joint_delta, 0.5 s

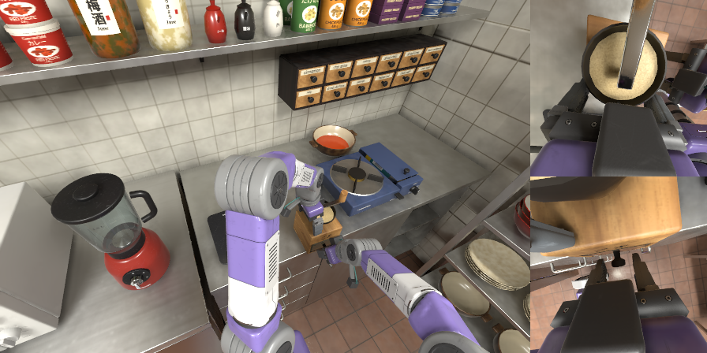R joints -37 73 22 76 -34 28 -16, 360 358 33, 3 50 -87, 100 -5 0, 48. L joints 27 6 -15 116 -10 39 -39, 327 446 124, 18 -1 -98, -5 -100 0, 94. Torso joints 210. Camera 1 74 802, 28 65 -71, 92 -39 0

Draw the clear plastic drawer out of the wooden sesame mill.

R500500500499500500500452 L502504499502501493498479
